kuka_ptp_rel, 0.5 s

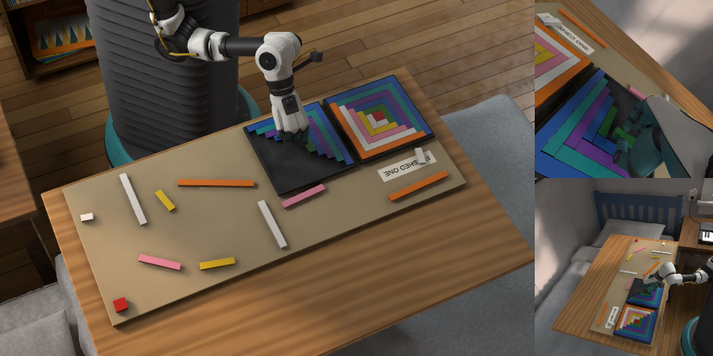R joints 12 0 105 -24 -87 39, 467 -303 43, 0 0 -100, 72 -69 0, 4, tips 18 32 107, 18 59 108, 6 44 63, -10 42 56, -22 41 51. Torso joints 347. Base. Camera 721 -1300 1563, -15 49 -86, 93 37 4

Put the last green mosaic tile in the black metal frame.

PTP_REL {A1 -0.62, A2 -0.43, A3 -2.37, A4 -0.51, A5 2.76, A6 1.16}
GRIP(0.0)
